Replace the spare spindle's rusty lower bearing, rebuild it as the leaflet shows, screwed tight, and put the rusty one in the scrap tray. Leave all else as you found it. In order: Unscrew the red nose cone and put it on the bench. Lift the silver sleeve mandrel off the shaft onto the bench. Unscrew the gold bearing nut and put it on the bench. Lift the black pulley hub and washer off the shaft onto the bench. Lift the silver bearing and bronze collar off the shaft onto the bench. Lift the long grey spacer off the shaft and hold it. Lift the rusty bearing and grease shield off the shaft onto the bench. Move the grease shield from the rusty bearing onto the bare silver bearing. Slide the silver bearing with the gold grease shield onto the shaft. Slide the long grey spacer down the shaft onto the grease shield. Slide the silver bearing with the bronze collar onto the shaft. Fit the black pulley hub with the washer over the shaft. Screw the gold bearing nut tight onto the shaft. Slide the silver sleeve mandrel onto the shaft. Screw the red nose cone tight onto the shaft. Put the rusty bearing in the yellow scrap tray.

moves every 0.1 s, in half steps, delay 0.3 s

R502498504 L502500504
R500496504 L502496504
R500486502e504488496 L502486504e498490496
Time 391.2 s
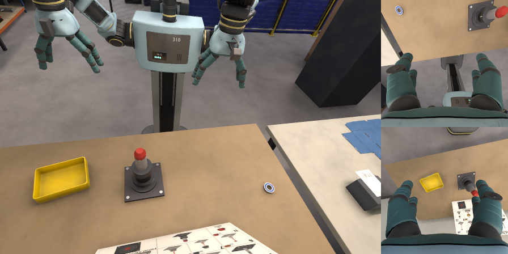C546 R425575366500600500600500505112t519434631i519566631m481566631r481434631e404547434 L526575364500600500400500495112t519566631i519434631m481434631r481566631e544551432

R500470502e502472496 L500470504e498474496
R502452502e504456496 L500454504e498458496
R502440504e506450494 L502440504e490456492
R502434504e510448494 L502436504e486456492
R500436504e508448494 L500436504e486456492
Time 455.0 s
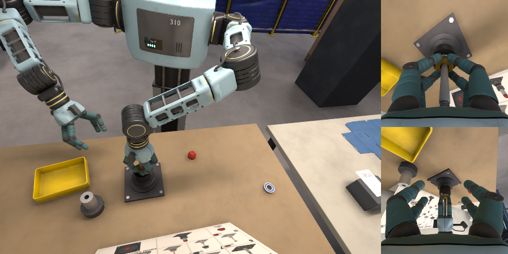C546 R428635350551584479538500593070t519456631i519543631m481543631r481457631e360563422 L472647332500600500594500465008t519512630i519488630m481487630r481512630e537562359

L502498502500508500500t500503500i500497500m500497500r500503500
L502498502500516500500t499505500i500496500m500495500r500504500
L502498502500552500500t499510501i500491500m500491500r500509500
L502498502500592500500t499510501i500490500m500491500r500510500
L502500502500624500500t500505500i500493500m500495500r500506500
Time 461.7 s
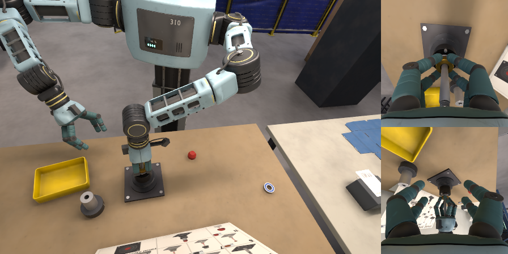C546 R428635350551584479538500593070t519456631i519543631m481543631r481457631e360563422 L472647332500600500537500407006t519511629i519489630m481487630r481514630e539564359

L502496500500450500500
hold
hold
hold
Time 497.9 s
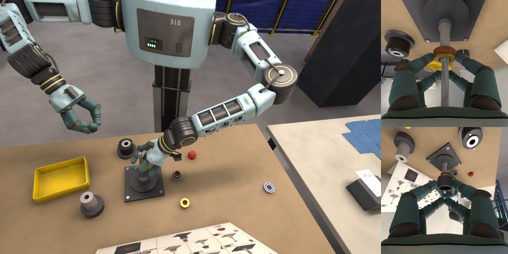C546 R435616348560576476537500593022t518482631i519520631m481507627r481493627e360564424 L469644332436577490515500401036t518526631i519474631m481488628r481512628e570575365

R500500502 L502400510502506500500i500511497
L504420522500508500500
L506444536500512500500
L507476554500516500500
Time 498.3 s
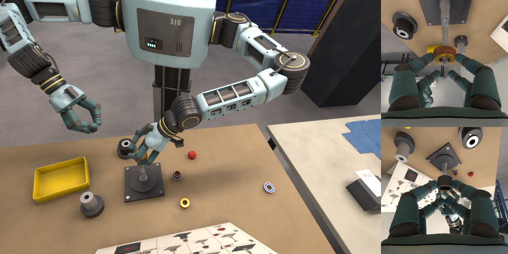C546 R435616347560576476537500593022t518482631i519520631m481507627r481493627e360564424 L469625332436577491514500401037t518527631i519474631m481484629r481515629e573566366

L510504571500518500500
L512534585500522502500
L514554595500524502500
L514572597502528500500
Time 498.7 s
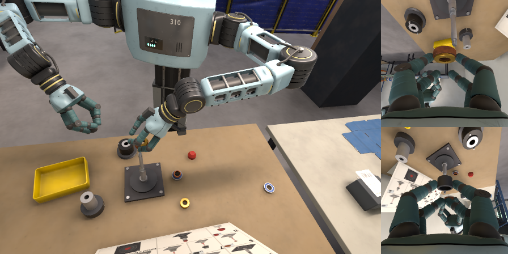C546 R435616348560576476537500593022t518482631i519520631m481507627r481493627e360564424 L470617339436577495507500400037t518527631i519474631m481484629r481516629e576562367

L514584595502528500500
L512594587502528500500e500538502
L510602575500528500500
L508610561500528500500i500511498
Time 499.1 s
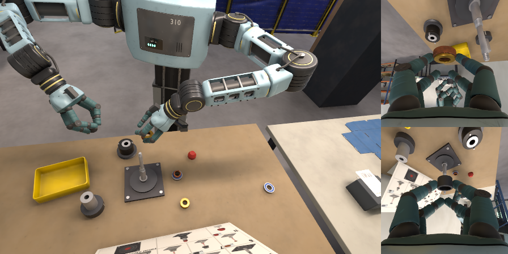C546 R435616348560576476537500593022t518482631i519520631m481507627r481493627e360564424 L472626354436577505493500400037t518527631i519474631m481484629r481516629e580566370

L508616547500528500500m500499500
L508618533500524500500
L506610521500522500500r500501500
L504596512500516498500
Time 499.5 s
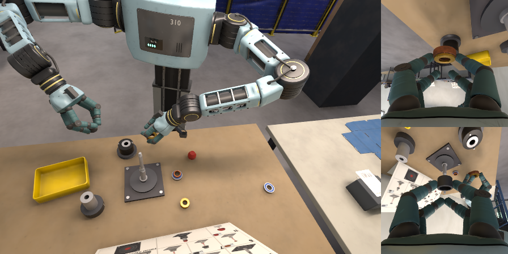C546 R435616348560576476537500593022t518482631i519520631m481507627r481493627e360564424 L474645367437576516476500403037t518526631i519473631m481484629r481516629e579573370

L503574506500510498500t500494498i500510497m500499500
L503548504r500501500
L502526502498502500500i500511497m500501500
L502512502t500491498i500515496m500504499r500497499
